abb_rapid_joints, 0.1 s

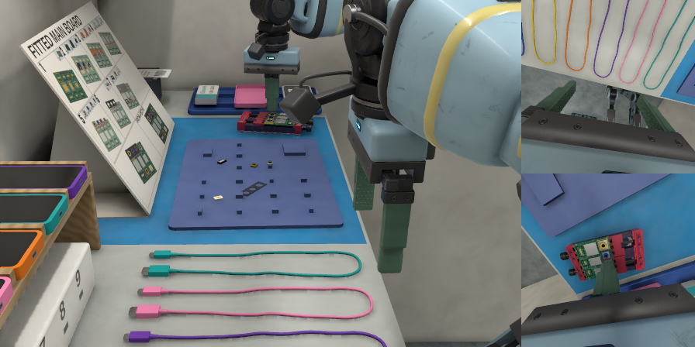R joints 112 76 -72 103 90 -99 -52, 468 -462 50, -1 0 -100, 98 -21 -1, 0. L joints 137 54 -83 124 109 -101 72, 404 226 142, 0 0 -100, 0 -100 0, 110. Torso joints 338. Base. Camera 537 722 426, -3 -91 -41, -100 4 0
T_ROB_R: MoveAbsJ [112.3,76.0,-72.1,102.5,89.7,-99.5,-51.9], vmax, fine, tool0;
T_ROB_R: g_MoveTo 0.0;
T_ROB_L: MoveAbsJ [137.0,53.9,-82.5,123.9,108.8,-101.0,72.5], vmax, fine, tool0;
T_ROB_L: g_MoveTo 110.0;
Set_torso [337.9];
Set_base [0.0,0.0,0.0];

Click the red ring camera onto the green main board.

T_ROB_R: MoveAbsJ [111.6,76.1,-72.3,102.6,89.4,-98.6,-51.9], vmax, fine, tool0;
T_ROB_R: g_MoveTo 0.2;
Set_base [0.2,0.0,0.0];
